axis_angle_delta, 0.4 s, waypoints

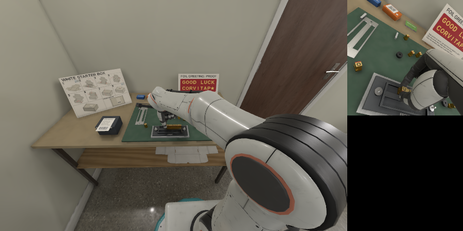R 565 186 65, -7 2 -100, 97 -23 -7, 0, tips 15 52 175, 23 81 177, 10 64 89, -14 61 79, -31 59 72. Base. Head -3 40. Camera 26 153 590, 77 -3 -64, -4 -100 0

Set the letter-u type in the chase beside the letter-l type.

position: -0.1 -0.2 -0.2; rotation: 0.33 -0.94 -0.06 1.9; thumb: 0.3 1.2 -0.4; index: 0.2 -1.2 -0.4; middle: 0.0 0.0 0.0; ring: -0.1 0.0 0.0; little: 0.1 -0.1 0.1
base: 0.0 0.0 0.0
